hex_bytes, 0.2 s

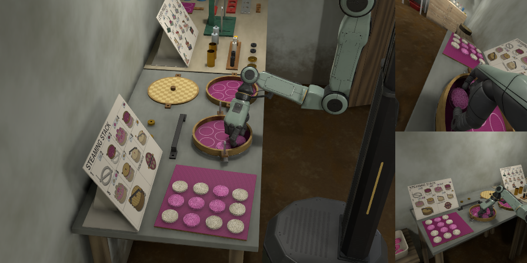R 158 1189 1536, 0 100 0, -48 0 -88, 35, tips 19 20 135, 21 93 137, 8 54 76, -13 51 67. Base. Camera 1214, 0 60 80, 100 0 0

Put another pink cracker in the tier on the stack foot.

800800800800800800AFE8087F080E8008008008008038577FF7F8840800800800
